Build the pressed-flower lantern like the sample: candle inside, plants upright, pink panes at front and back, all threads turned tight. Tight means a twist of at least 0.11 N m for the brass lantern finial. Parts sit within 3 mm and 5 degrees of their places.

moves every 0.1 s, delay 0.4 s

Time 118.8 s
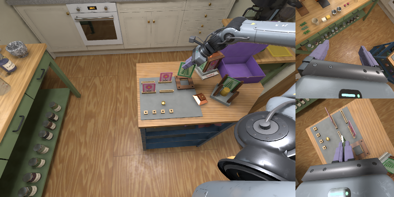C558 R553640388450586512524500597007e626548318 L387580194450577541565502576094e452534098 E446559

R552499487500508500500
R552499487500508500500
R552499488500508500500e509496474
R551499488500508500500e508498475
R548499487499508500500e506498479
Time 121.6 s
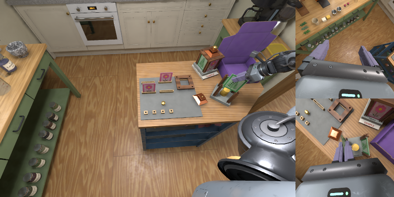C558 R622647371458586529557500582007e640541287 L387580194450577541565502576094e452534098 E446559

hold
R500509500
R500519500
R500526500501500500500
R500529500e503520507
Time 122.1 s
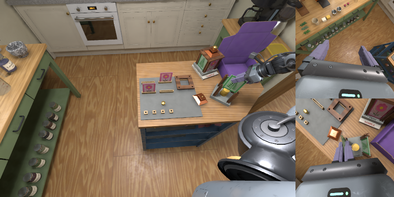C558 R622649371458586529557500582007e640542288 L387580194450577541565502576094e452534098 E446559

R500529500
R500527500
R500524500
R500522500
R500517500
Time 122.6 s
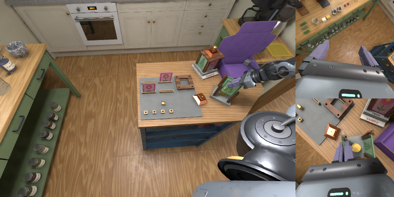C558 R622661371457585530557500582007e641549291 L387580194450577541565502576094e452534098 E446559

R500512500
R501508500
R500506500
R500504500
hold
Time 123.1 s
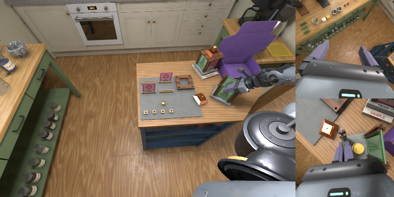C558 R622673371458586530557500582007e641557295 L387580194450577541565502576094e452534098 E446559

hold
R500500500
hold
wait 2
R500500500500500500519
hold
